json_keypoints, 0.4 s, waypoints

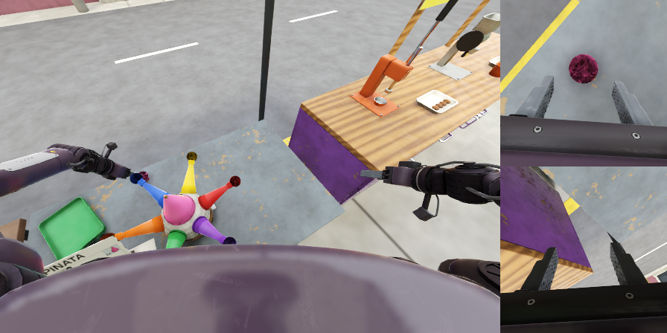R 392 -405 1086, 55 26 -80, 0 95 31, 62. L 522 556 880, 32 -14 -94, -38 -92 0, 70. Base. Head 0 57. Camera 124 0 1562, 54 0 -84, 0 -100 0
{"right": {"points": [326.5, -435.4, 1182.1, 392.2, -443.9, 1073.9, 392.2, -365.5, 1099.0]}, "left": {"points": [483.3, 572.7, 992.2, 504.4, 515.0, 879.8, 538.7, 597.9, 879.5]}, "base": [0.0, 0.0, 0.000], "head": [-0.002, 1.002]}

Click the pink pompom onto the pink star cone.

{"right": {"points": [326.2, -435.5, 1182.1, 392.0, -444.0, 1074.0, 392.0, -365.6, 1099.1]}, "left": {"points": [503.7, 562.8, 931.5, 524.7, 506.0, 818.6, 559.1, 588.9, 819.0]}, "base": [0.2, 0.0, 0.000]}
